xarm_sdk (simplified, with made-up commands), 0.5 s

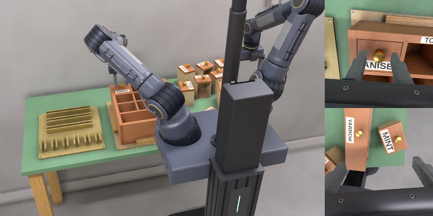R 320 -256 245, 0 0 -100, 1 -100 0, 110. L 529 299 141, 0 0 -100, -2 -100 0, 40. Base. Camera -1039 509 1147, 78 -21 -59, -26 -97 0
right.set_servo_cartesian([319.8, -256.3, 244.9, 179.9, 0.2, 0.5])
right.set_gripper_position(850)
left.set_servo_cartesian([529.2, 298.7, 140.8, -179.8, 0.1, -1.1])
left.set_gripper_position(306)
base.move(0.0, 0.0, 0.0)

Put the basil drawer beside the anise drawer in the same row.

right.set_servo_cartesian([319.6, -256.3, 245.0, 179.9, 0.2, 0.5])
left.set_servo_cartesian([528.7, 215.6, 180.1, -179.9, 0.1, -22.2])
base.move(0.1, 0.0, 0.0)
